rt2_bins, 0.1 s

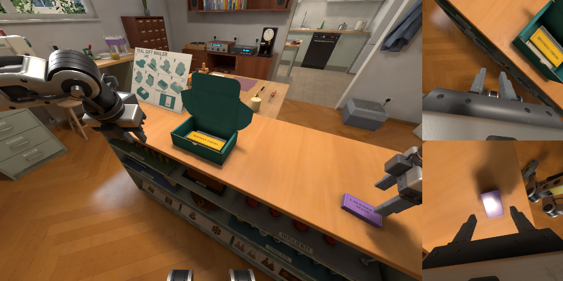R 287 -418 83, 0 -1 -100, -75 67 -1, 74. L 435 221 142, 34 0 -94, 0 -100 0, 30. Base. Head 0 42. Camera 124 0 414, 74 0 -67, 0 -100 0

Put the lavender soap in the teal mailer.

0 129 129 117 130 128 128 83 128 128 128 128 128 128 185 128 128 128 128 128
